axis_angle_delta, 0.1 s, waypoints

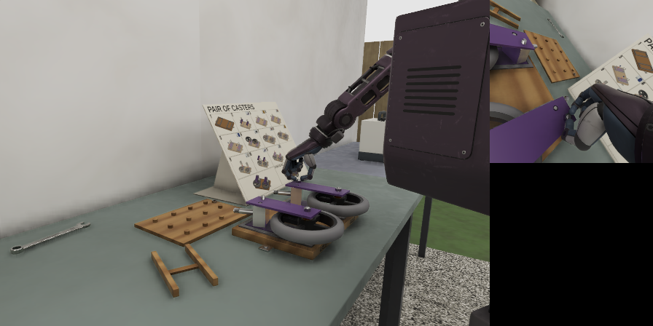R 503 -47 75, 0 0 -100, 58 81 0, 3, tips 13 27 90, 16 48 91, 6 37 54, -8 34 48, -18 35 44. Base. Camera -223 436 307, 89 -41 -21, -41 -91 1

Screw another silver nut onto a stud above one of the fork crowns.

position: -0.1 0.0 -0.1; rotation: -0.03 0.03 -1.00 12.5; gripper: 0.0; thumb: 0.3 0.7 -0.3; index: 0.1 -0.6 -0.3; middle: 0.0 0.1 -0.1; ring: 0.0 0.0 0.0; little: 0.0 0.0 0.0
base: 0.0 0.0 0.0
